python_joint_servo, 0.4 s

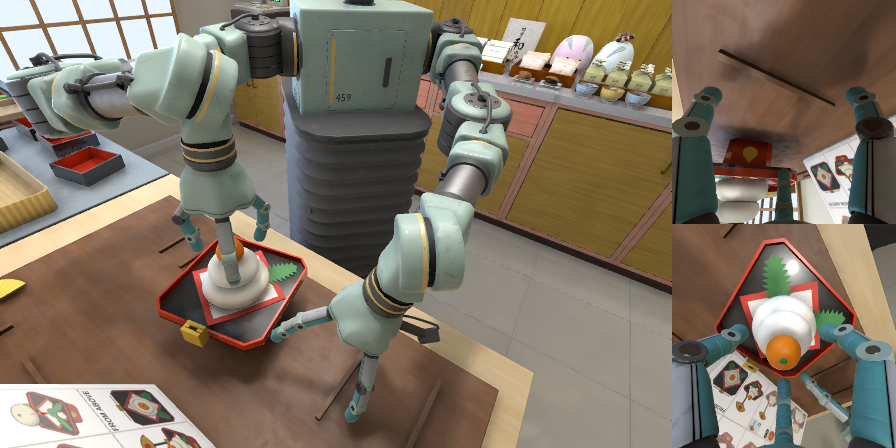R joints 82 56 -70 114 -137 131 124, 445 -294 165, 1 0 -100, 41 91 0, 89, tips 0 -53 146, 46 26 147, -45 26 146. L joints 84 -15 -93 29 -98 89 25, 578 -164 62, -12 -35 -93, 97 15 -19, 142, tips 0 82 147, 71 -41 147, -72 -41 147. Torso joints 332. Base. Camera 825 -236 515, -75 20 -63, 22 97 5
right.servo_j([1.438, 0.975, -1.226, 1.994, -2.385, 2.280, 2.172])
right.gripper.move(0.089)
right.move_thumb(0.000, -0.053, 0.146)
right.move_index(0.046, 0.026, 0.147)
right.move_middle(-0.045, 0.026, 0.146)
left.servo_j([1.458, -0.258, -1.625, 0.514, -1.702, 1.552, 0.441])
left.gripper.move(0.142)
left.move_thumb(0.000, 0.082, 0.147)
left.move_index(0.071, -0.041, 0.147)
left.move_middle(-0.072, -0.041, 0.147)
torso.move(0.332)
base.move(0.000, 0.000, 0.000)

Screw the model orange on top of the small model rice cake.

right.servo_j([1.452, 0.981, -1.254, 1.996, -2.359, 2.246, 2.019])
right.move_middle(-0.046, 0.026, 0.146)
left.servo_j([1.453, -0.332, -1.626, 0.358, -1.693, 1.574, 0.361])
left.move_middle(-0.071, -0.041, 0.147)
